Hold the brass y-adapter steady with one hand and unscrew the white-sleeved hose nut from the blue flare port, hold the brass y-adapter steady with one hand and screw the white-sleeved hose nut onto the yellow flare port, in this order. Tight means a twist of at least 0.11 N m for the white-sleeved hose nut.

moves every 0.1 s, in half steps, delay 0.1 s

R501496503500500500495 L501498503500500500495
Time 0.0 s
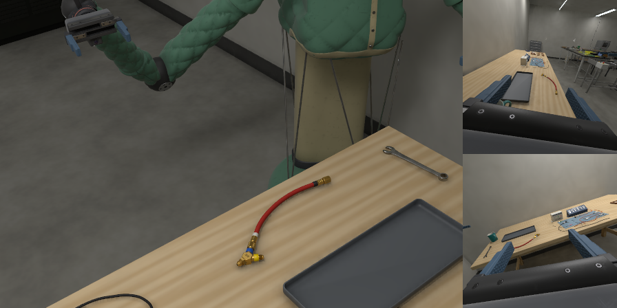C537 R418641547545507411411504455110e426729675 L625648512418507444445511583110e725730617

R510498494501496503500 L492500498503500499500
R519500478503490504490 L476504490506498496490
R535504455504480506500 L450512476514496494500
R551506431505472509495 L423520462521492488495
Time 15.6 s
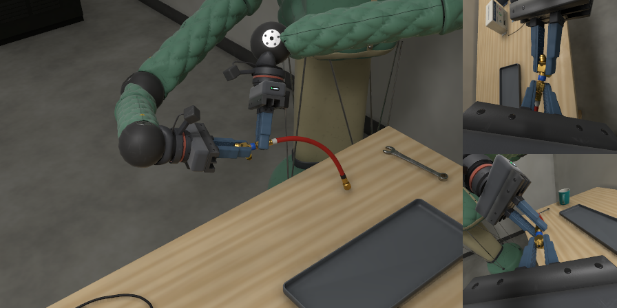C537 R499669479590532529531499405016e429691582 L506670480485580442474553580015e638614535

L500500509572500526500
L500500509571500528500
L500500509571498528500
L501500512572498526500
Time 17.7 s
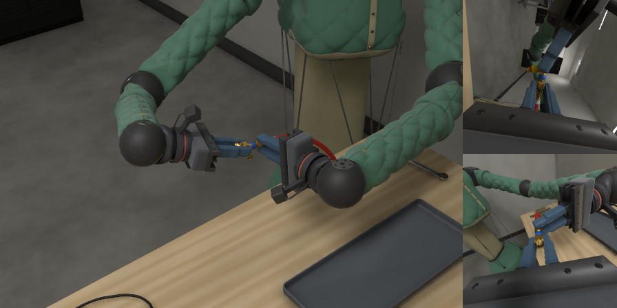C537 R499669480589532531533499406016e429690582 L505668483437510577495401510015e621671540

hold
L502498505
L502498505500500500500
L500498504491500496500
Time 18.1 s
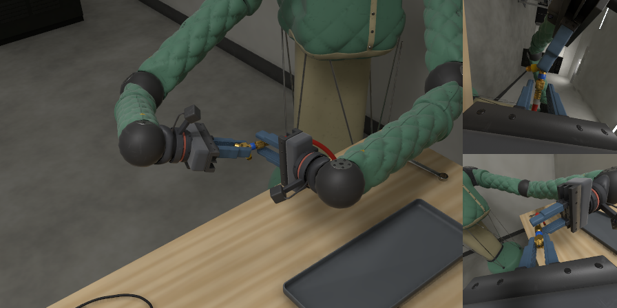C537 R499669479590532530532499405016e429690582 L505668484438510578495401509027e621671540

L501498503476500490500
L501498503452500484500
L502502501432502476500
L503502499419502470500
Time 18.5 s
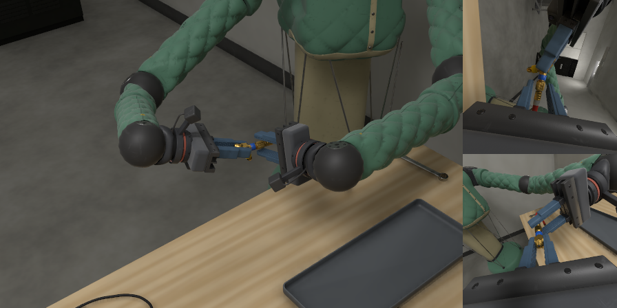C537 R499670479590532530532499405015e429690582 L505669484440533572487406532027e624666538

L504502497415502470500
L504502495413502469500
L504500495415502470500
L503498495413502469500
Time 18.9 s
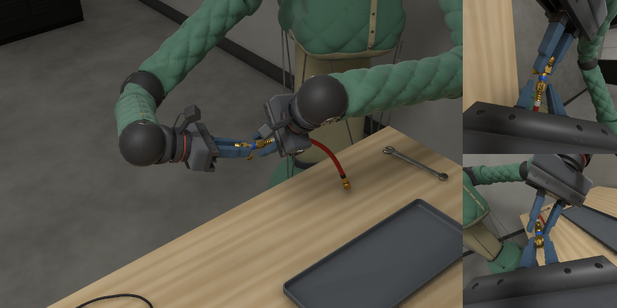C537 R499669479590532530532499405015e429690582 L505671483452579538473445579027e634648534

L505498494413502469500
L505496494413500469500
L504494495415500470500
L504494495414502467500
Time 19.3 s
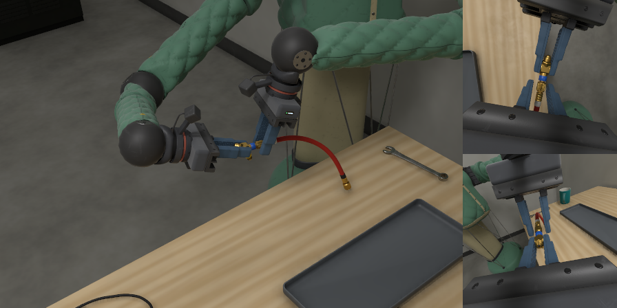C537 R499669479590532530532499405015e429690582 L505671481471594482468508595027e641628533

L504494495416502468500
L504492495415502470500
L504490497415502470500
L504490497415502470500
